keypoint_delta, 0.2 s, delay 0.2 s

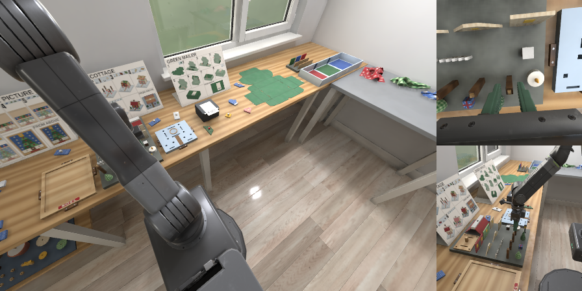R -400 628 456, 0 100 0, 84 0 55, 28. Base. Camera 706, 0 80 60, 100 0 0

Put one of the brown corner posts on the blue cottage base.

R501509499516499511482500489 B500500500
